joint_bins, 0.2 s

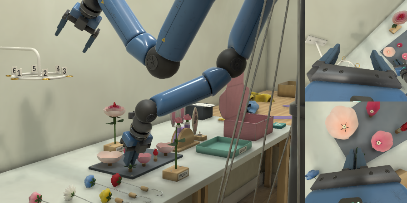R joints -43 16 53 -32 -61 -97, 488 23 829, 45 -22 -86, -43 -90 0, 11. L joints -9 24 114 2 -95 128, 648 118 1246, 68 -14 -72, -67 -52 -53, 94. Torso joints 845. Base. Camera -385 1310 1296, 51 -84 -16, -86 -52 0

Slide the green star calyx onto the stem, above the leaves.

128 128 129 128 128 128 28 128 128 128 128 128 128 255 128 128 128 128
